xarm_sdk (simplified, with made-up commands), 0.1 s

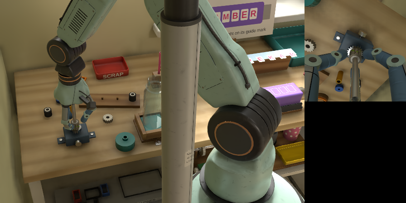R 415 188 78, 0 0 -100, 35 94 0, 32, tips 0 -24 146, 21 12 147, -21 12 146. Base. Camera -378 503 889, 60 -45 -66, -56 -83 5
arm.set_servo_cartesian([415.0, 187.5, 78.3, 179.9, 0.0, 159.5])
arm.set_gripper_position(193)
arm.move_thumb(0.0, -24.5, 146.1)
arm.move_index(21.0, 12.0, 146.6)
arm.move_middle(-20.8, 11.6, 146.1)
base.move(0.0, 0.0, 0.0)

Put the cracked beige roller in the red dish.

arm.set_servo_cartesian([415.0, 187.5, 69.3, 179.8, 0.1, 159.5])
arm.set_gripper_position(194)
arm.move_thumb(0.0, -25.2, 146.1)
arm.move_index(21.1, 12.0, 146.5)
arm.move_middle(-20.8, 11.7, 146.0)
base.move(0.1, -0.1, 0.0)
